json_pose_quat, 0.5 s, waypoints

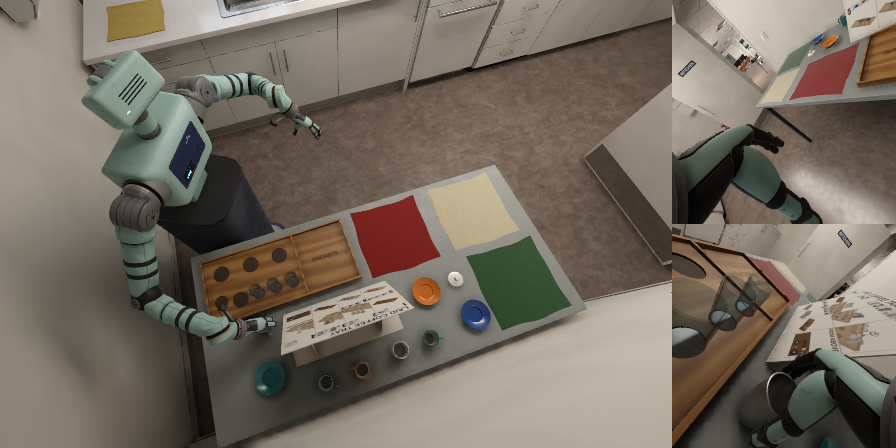R 379 -464 900, 0 1 -100, 93 36 0, 73, tips 13 -4 104, 18 81 105, 3 82 106. L 397 287 1053, 0 0 -100, -100 0 0, 81, tips 13 10 103, 18 -89 104, 3 -89 105. Base. Camera 681 -514 2066, -8 39 -92, 98 17 -2
{"right": {"position": [0.379, -0.464, 0.900], "rotation": [0.001, -0.567, -0.824, -0.003], "gripper": 0.073, "thumb": [0.013, -0.004, 0.104], "index": [0.018, 0.081, 0.105], "middle": [0.003, 0.082, 0.106]}, "left": {"position": [0.397, 0.287, 1.053], "rotation": [0.000, 0.707, -0.707, -0.001], "gripper": 0.081, "thumb": [0.013, 0.010, 0.103], "index": [0.018, -0.089, 0.104], "middle": [0.003, -0.089, 0.105]}, "base": [0.000, 0.000, 0.000]}

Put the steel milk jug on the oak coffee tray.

{"right": {"position": [0.378, -0.465, 0.895], "rotation": [-0.002, -0.567, -0.824, 0.000], "gripper": 0.067, "thumb": [0.013, 0.001, 0.104], "index": [0.018, 0.075, 0.105], "middle": [0.003, 0.078, 0.106]}, "left": {"position": [0.397, 0.286, 1.053]}}
